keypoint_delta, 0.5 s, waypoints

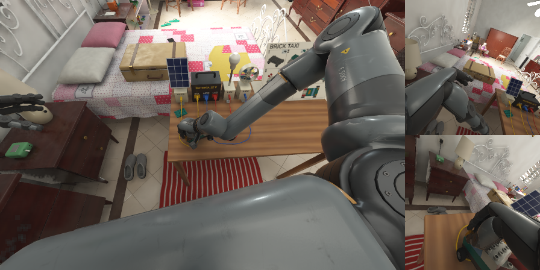R -75 564 317, -9 100 -1, -76 -6 65, 6, tips 17 35 123, 25 59 125, 6 56 124, -14 43 56. L -473 310 253, 70 59 41, 51 -1 -86, 96, tips 17 13 122, 29 -106 123, 6 -107 125, -18 -107 121. Camera 634, 0 86 50, 100 0 0

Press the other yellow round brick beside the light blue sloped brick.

R500495500497499504506500496t503518493i499490496m500491495r500499500 L500500500t500500500m500500500r500500500
